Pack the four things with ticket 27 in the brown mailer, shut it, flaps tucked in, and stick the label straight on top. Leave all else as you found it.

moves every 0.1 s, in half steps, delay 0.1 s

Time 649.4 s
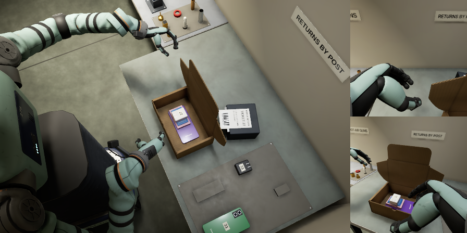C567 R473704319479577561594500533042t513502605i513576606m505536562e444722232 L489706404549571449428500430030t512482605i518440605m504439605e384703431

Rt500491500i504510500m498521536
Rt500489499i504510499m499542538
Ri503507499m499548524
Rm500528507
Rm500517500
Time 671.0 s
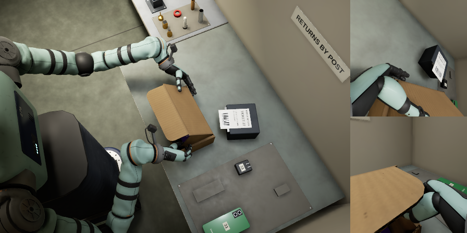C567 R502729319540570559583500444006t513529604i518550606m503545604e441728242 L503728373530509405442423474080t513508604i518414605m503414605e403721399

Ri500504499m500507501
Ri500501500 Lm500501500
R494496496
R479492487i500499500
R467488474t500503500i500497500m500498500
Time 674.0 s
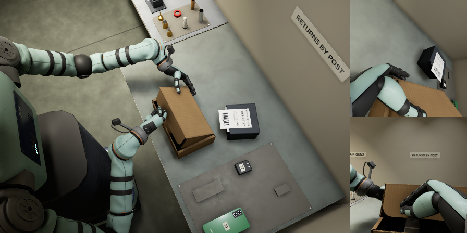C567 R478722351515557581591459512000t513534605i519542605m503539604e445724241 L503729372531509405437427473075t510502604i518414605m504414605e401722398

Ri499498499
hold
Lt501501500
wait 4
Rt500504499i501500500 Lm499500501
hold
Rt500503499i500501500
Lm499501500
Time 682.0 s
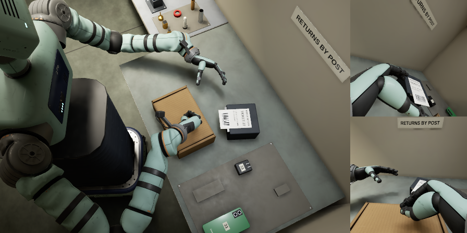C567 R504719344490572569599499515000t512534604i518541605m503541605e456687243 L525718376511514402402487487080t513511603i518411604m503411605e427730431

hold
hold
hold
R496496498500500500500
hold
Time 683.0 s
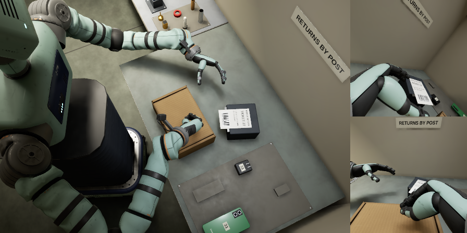C567 R506718341489572568599500516000t512534604i518541605m503541605e455684240 L526717377509527404401494489071t513504604i518422605m503417605e430727434

R509490448 L498478500551514479500t500488500i500512500m500512500
R511490450500496500500 L498480500551514479500t500488500i500511500m500512500
R511490450500496500500 L498480498551514477500t500489500i500505500m500512500
R510490452500496500500 L498482496549514476500t500497500i500503500m500505500e530472508
R506492468 L498482494549516476500t500497500i500502500m500504500e528474503
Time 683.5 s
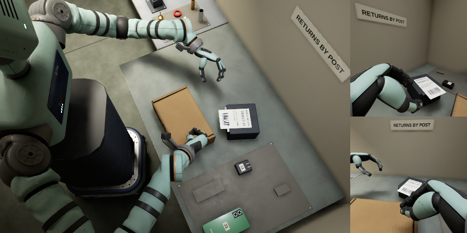C567 R509716327486572568598500520000t512534604i518541605m503541605e449675232 L526714377509568427402518505034t513485605i518439605m503436605e438718441

R501494488 L498484494549518476500i500502500m500501500
L498486494547518476500t499500500i500501500m500501500
L496488492545520476500t500498500i500501500m500501500
L496488492545522476500i501500500
L497490490545524474500i500499500
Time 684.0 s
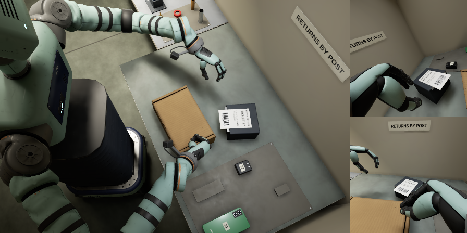C567 R510716322485572568598500521000t512534604i518541605m503541605e448672231 L526711377518591462411531532029t513482605i517441605m503440605e445710443

L497492490545526474500
L497494490543528476500
L497494490541530478500
L497496490541530478500i500501500
L497498490541532476500
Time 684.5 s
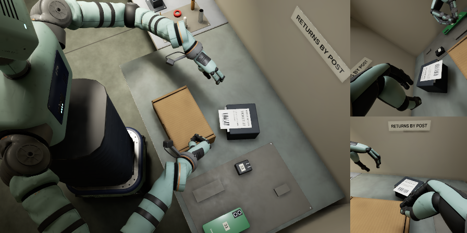C567 R510716322485572568598500521000t512534604i518541605m503541605e448672231 L526710375536593495432529567028t513481605i518440605m503440605e450703443

L496498492539534476500
L496500492539534478500
L496502492537534478500
L496502492537536478500
L496502492537536478500
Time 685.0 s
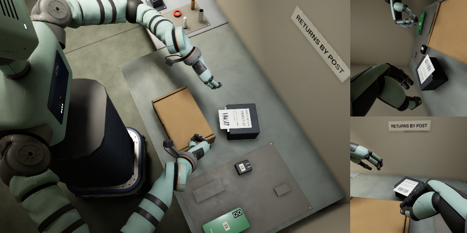C567 R510716322485572568598500521000t512534604i518541605m503541605e448672231 L527710373558580514462511592027t513481605i518441605m503440605e453698444

L496504494537536478500
L496506494535538478500
L496506494535538478500e502492502
L496506496535538478500
L496508494533538478500
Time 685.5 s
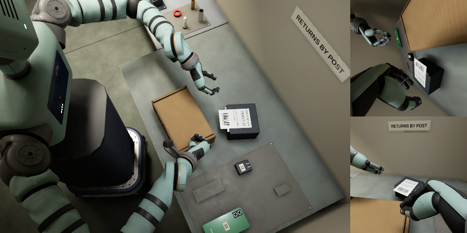C567 R510716322485572568598500521000t512534604i518541605m503541605e448672231 L527712371579559515496481598027t513481605i518441605m503440605e454694446

L498508494533540478500
L498510496533540476500
Ri500499499 L498510498533540476500
L498510498531540476500
L500512498531540476500
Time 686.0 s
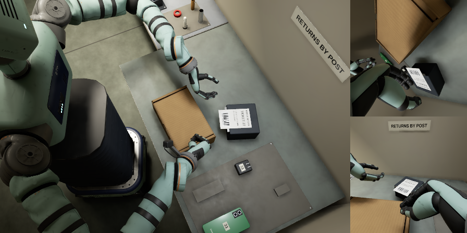C567 R510716322485572568598500521000t512534604i518541605m503541605e448672231 L528714368593537498523448583027t513481605i518441605m503440605e454690448

L500514498531540474500
Ri500501500 L500512496529540473500
L500514496529540473500
L500514498529540471500
L502514498529540471500
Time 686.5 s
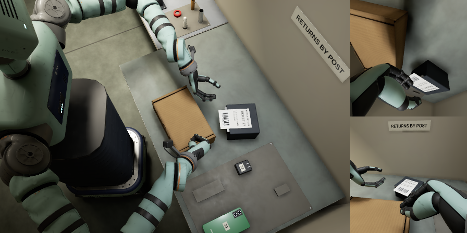C567 R510716322485572568598500521000t512534604i518540605m503541605e448672231 L528718366593518469532421552027t513481605i518441605m503440605e455686450

L502516496529540471500
L502520496527540471500
L502524496527540471500e506496494
L504546490529532483500
Rt500503499 L507568482530520496500
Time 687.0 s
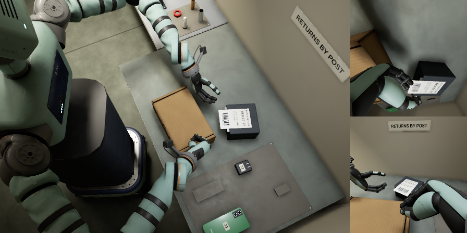C567 R510716322485572568598500521000t512534604i518540605m503541605e448672231 L529724364579506439521404517027t513481605i518441605m503440605e456683450

L505550484520510501500
Ri500502500 L500518494
hold
L496496502
hold
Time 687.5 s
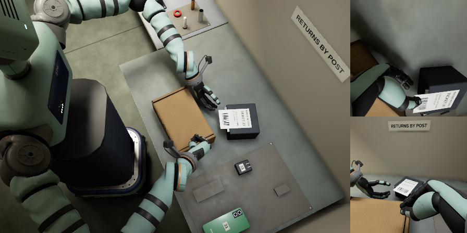C567 R510716322485572568598500521000t511534604i518540605m503541605e448672231 L530735361573515433521402501027t513481605i518441605m503440605e459684445

Ri501501500
hold
R500498500
hold
R498496502
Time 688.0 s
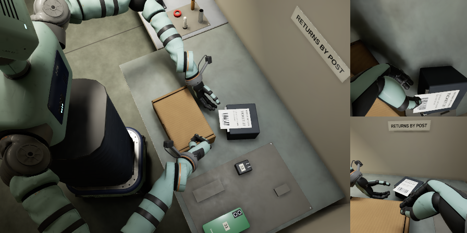C567 R510716322485572568598500521000t511534604i519540605m503541605e448672231 L530735361573515433521402501027t513481605i518441605m503440605e459684445

hold
hold
L507500480
L514502461
L514500459502498500500
L512498467
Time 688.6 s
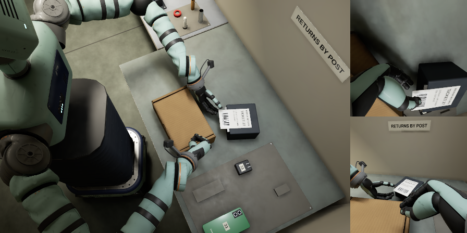C567 R510716322485572568598500521000t511534604i519540605m503541605e448672231 L533735356573515433521402501027t513481605i518441605m503440605e461685440

L509498472
Ri500501500 L509496476
L505496486
hold
hold
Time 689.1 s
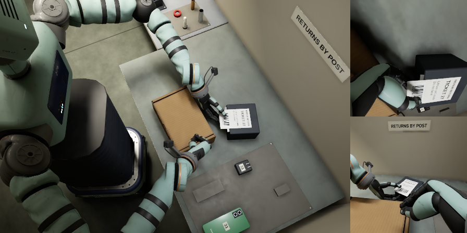C567 R510716322485572568598500521000t511534604i519540605m503541605e448672231 L535735350573515434521402500027t513481605i518441605m503440605e464686433

Lt500497500i500503500m500503500
Lt500495500i500505500m500505500
Lt500495500i500505500m500505500
Lt500495500i500505500m500505500
Lt500496500i500505500m500505500
Lt500495500i500505500m500505500
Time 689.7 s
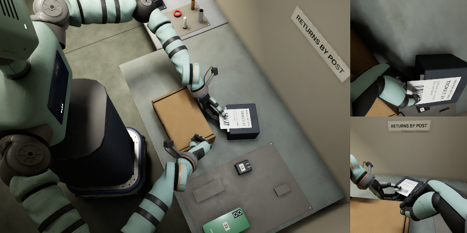C567 R510716322485572568598500521000t511534604i519540605m503541605e448672231 L535735350573515434521402500015t513475605i518447605m503447605e464686433

L496496500t500495500i500505500m500506500
Rt501504499 Lt500495500i500505500m500506500
Lt500495500i500505500m500506500
Lt500495500i500506500m500506500
L498494502t499495500
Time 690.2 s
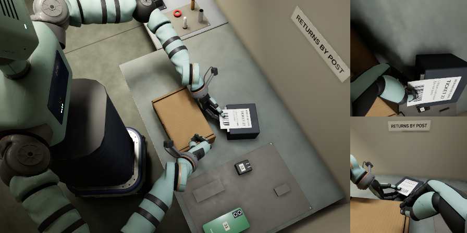C567 R510716322485572568598500521000t511534604i519540605m503541605e448672231 L535735350573515434521402500001t513468605i518454606m503455606e464686433

L498478502t500496499i500502499m500501499
L498460500t501493497i500503498m500502498
L496446502t501489495i499506496m500503497
L492438506
L482434507t501487496i499507497m501505499
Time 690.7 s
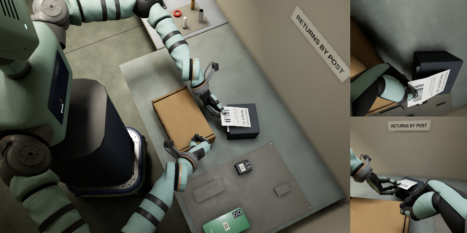C567 R510716322485572568598500521000t511534604i519540605m503541605e448672231 L535727350573515434521402500000t513466604i517457605m503457605e465682435

L474438509t501489497m501505499
L480460505i500509497
Rt500503499 L492486502
R498498502
hold
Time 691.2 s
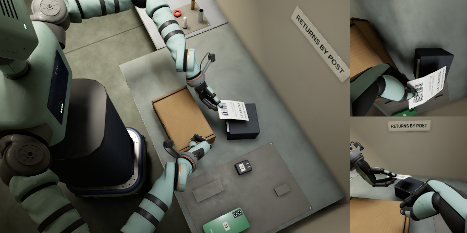C567 R510716322485572568598500521000t511534604i519540605m503541605e448672231 L531717351573515434521402500000t513466605i518457605m504458606e465675439

Ri500502500 L490496499
L458496498500492506500
L424498494501482512500
L408498491503478516500
L406498491503478516500
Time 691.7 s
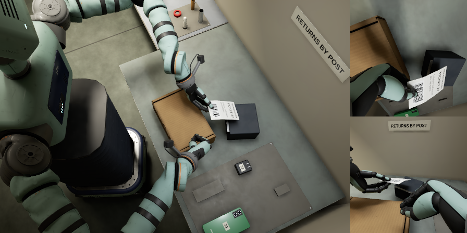C567 R510716322485572568598500521000t511534604i518540605m503541605e448672231 L521717350578520440527404502000t513466605i518457605m504458606e464674441

L408498491503478516500
L410500491503478516500e509500482
L414506492503480516500e509504478
L422512490503482514500e511504475
L442518489501488510500e507512478
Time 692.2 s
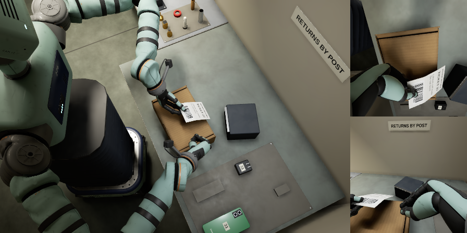C567 R510716322485572568598500521000t511534604i518540605m503541605e448672231 L497719349584534457540408506000t513466605i518457605m504458606e465674438

L462526490500496508500
L474528493
L478528493498500504500
L486518497
hold
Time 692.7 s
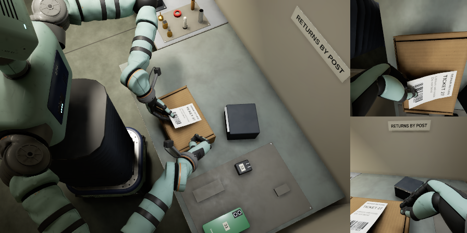C567 R510716322485572568598500521000t511534604i518540605m503541605e448672231 L488726346584538460544411508000t513466605i518457605m504458606e466679434

hold
hold
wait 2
L500496502
hold
hold
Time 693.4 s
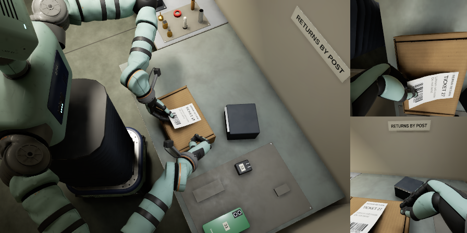C567 R510716322485572568598500521000t511534604i518540605m503541605e448672231 L488727346583538460545411508000t513466605i518457605m504458606e466680434

L498498502
hold
R496498506
R492504532
R489510562 Lt501488495i499507497
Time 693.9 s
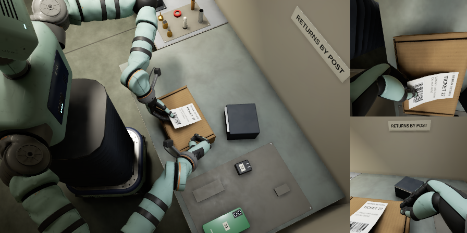C567 R510716323486572568598500521000t511534604i518540605m503541605e448672231 L488727346584538460545411508000t513466605i518457605m504458606e466680434

R486514573
R486514575
R486516573
R486516571
R487518563
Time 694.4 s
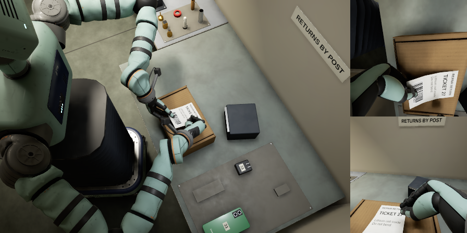C567 R507721343485572568598500521000t511534604i518540605m503541605e456683241 L488727346584538460545411508000t513466604i517457605m504458606e466680434

R489522552
R492526532
R495526512
R498526502
R498526500 Lt500491497i500506498m500503498
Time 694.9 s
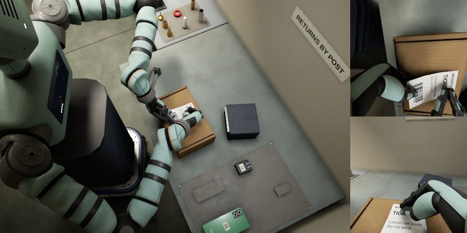C567 R506728353485572568598500521000t511534604i518540605m503541605e459693250 L488727346583538460545411508000t513466604i517457605m504458606e466680434

R496514500 Lt500497499i500502499m500501499
R496506500 Lt500501500i500499500m500499500
Lt500501500m500499500
Lt500502500i500498500m500498500
Lt500502500i500497500m500497500
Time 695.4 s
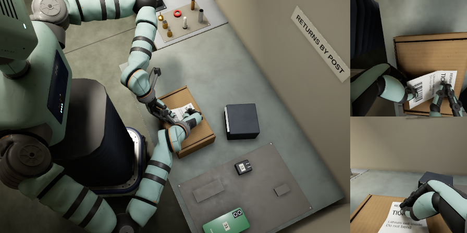C567 R506731353486572568598500521000t511534604i518540605m503540604e458695251 L488727346584538460545411508000t514467605i517455606m504456606e466680434

Lt500506500i500494500m500493500
Li500492500m500493500
Lt499504500i500493499
hold
hold
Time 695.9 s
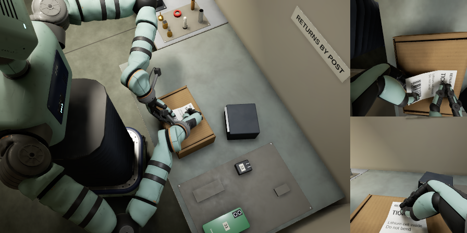C567 R506731353486572568598500521000t511534604i518540605m503540604e458695251 L488727346583538460545411508012t513473605i517447605m504449606e466680434

L496496500i500501501
L496496498i500502501m500500499
L494498498
L492498498i500502500m499501499
L492496498
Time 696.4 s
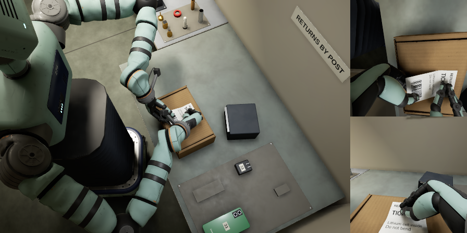C567 R506731353486572568598500521000t511533604i518540605m504539603e458695251 L488727346584538460545411508013t513473605i517447606m504448605e466680434

L494496498
L494498498
L494498498
L494498498
L494498498
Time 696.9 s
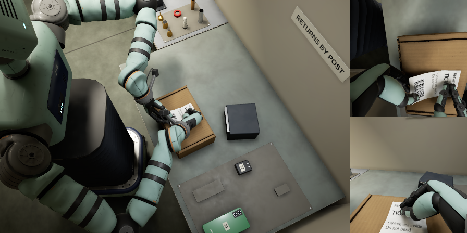C567 R506731353486572568598500521000t511533604i518540605m503539603e458695251 L486727345584538460545411508012t513473605i517448606m503449605e466680433

Ri500501500 L494496498
L494496500
L494498500
L494498498
L488496493
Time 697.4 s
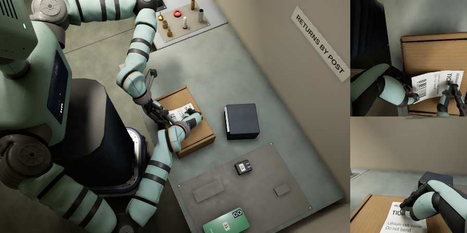C567 R506731353486572568598500521000t511533604i518540605m503539603e458695251 L485727345584538460545411508012t513473605i517448606m503449605e466680432

L482496491
L478496491
L478496491
L486496495
hold
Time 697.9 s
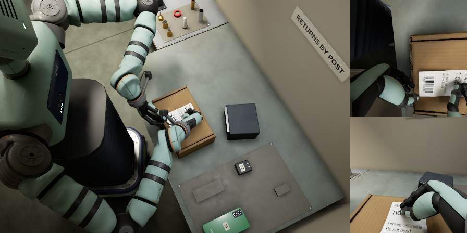C567 R506731353486572568598500521000t511533604i518540605m503540603e458695251 L481726342584538460544411508012t513473605i517448606m503449605e467681429

hold
hold
hold
L498498498
hold
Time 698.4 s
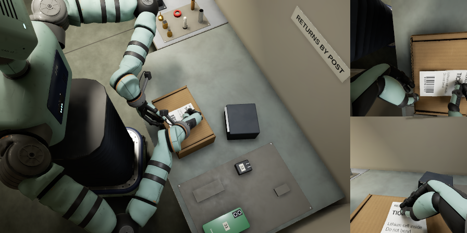C567 R506731353486572568598500521000t511533604i518540605m503539603e458695251 L480726342584538460545411508012t513473605i517448606m503449605e467681429

hold
hold
R492488498 L487480527500498500500t500505500i500495500m501494501
R484478493e503480488 L477462553500492502500t500511500i500489500m501489501
R469480486e491486478 L481460555500482504500t500515500i500484500m500485500
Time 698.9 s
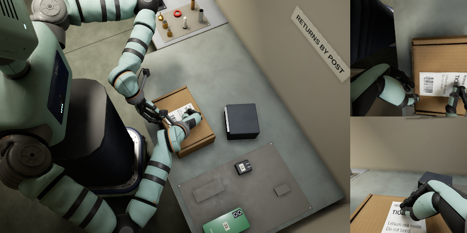C567 R505730352485572568598500521000t511534604i518540605m503541605e458695250 L479724346584538461545411509017t512476605i517446606m503445605e467679431

R455496480 L490464546500472508500t500518500i500483500m500483500
R465512484 L496466538498468508500t500518500i500482500m500482500
R482520491 L500468534498466508500t500519500i500482500m500482500
R494514498 L502470536500466508500t500517498i500485498m500483499
L502472536500468508500i500491498
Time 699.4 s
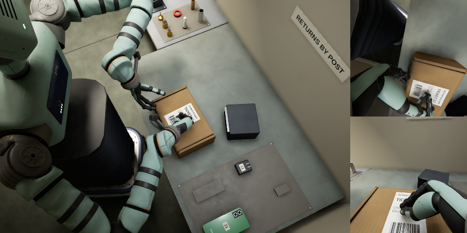C567 R498731348486572568598499521000t511534604i518540605m503540604e453696245 L477715359588544484547415523072t512503605i518417606m503418606e466669437

L500472536497468510500
R496500500 L500472532498470508500
R490488497 L499482520500482504500
R482476493 L500492506502494502500
R467482484
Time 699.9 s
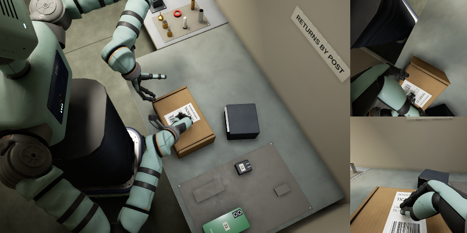C567 R497730348486572568598500521000t511534604i518540605m503541605e453695245 L478709367587550504545418535080t512510603i517413605m503410605e465659440

R453498478
R463512482 L496498500
R482520493
R494514500
R498504502
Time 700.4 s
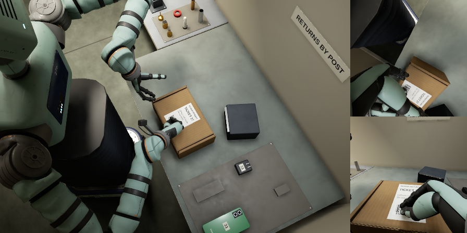C567 R489731344486572568598500521000t511534604i518540605m503541604e447697240 L478709367587550505545418534080t512510603i517413605m503410605e465659440

hold
R500500502
R506488504
R516474509
R537476522
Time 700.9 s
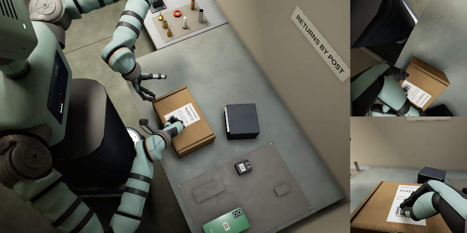C567 R490730345486572568598500521000t511534604i518540605m503541605e448696240 L478709367587550505546418534080t512510603i517413605m503410605e465659440

R557488531
R562496533
R557500531
R535510520
R514518509
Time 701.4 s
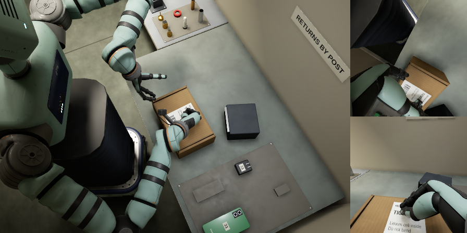C567 R505729352485572568598500521000t511534604i518540605m503541605e458693249 L478709367587550505546418534080t512510603i517413605m503410605e465659440

R502512500
R498504498500500500500
hold
hold
hold
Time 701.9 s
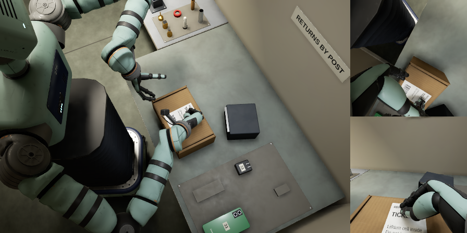C567 R506731353485572568598500521000t511533604i518540605m503540604e458694251 L478709367587550505545418534080t512510603i517413605m503410605e465659440

R496502500
hold
hold
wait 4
R496478496e506482494
R495454490498504500500t501503499i501502500m500501501e507468486
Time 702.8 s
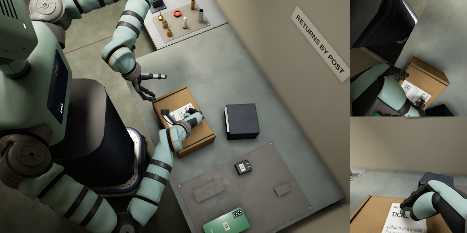C567 R506730353485572568598500521000t511533604i518540605m503540604e458695251 L478709367587550505546418534080t512510603i517413605m503410605e465659440

R494448468496512500500t500492501i501513503m500511503
R491452443496522500500t500470502i504533503m499528504
R488460429494528500500t501457499i501543500m500543501
R488464425492528500500t501464497i500539497m501533499
R490466425492528500500i498525495m501519497
